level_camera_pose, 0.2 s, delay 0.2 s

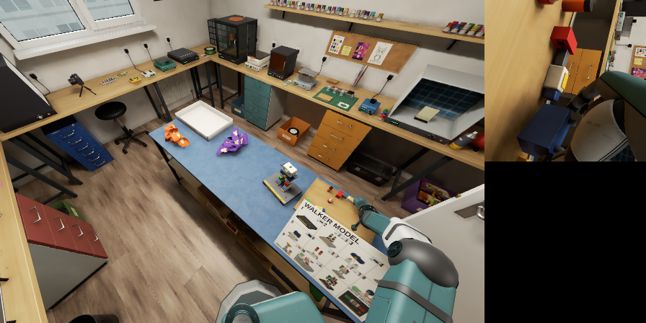R 655 828 335, 73 68 3, -10 7 99, 38, tips 15 9 125, 15 81 126, 6 44 67. Base. Head 77 52. Camera 1688, 0 79 62, 100 0 0
R664707334573568503490507599038t500500500i500500500m500500500 B500500500 E500500

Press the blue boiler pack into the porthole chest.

R664703334573568502490507599023t501505500i500495500
